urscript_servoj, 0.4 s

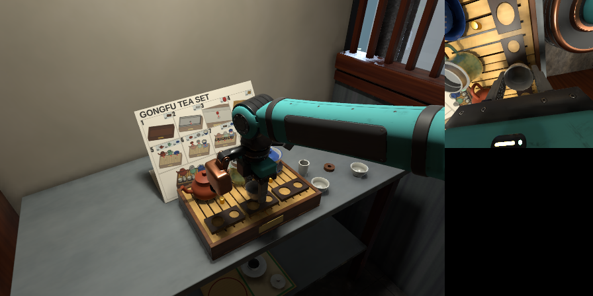R joints -15 -10 114 0 75 -79, 530 123 916, 0 -1 -100, -100 -6 0, 52. Camera 75 397 1425, 76 -32 -57, -42 -90 -6
servoj([-0.2597, -0.1767, 1.9977, -0.0071, 1.3175, -1.3720])
rq_move(134)

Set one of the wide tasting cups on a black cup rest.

servoj([-0.2706, -0.1708, 2.0062, -0.0007, 1.3021, -1.3629])
rq_move(147)
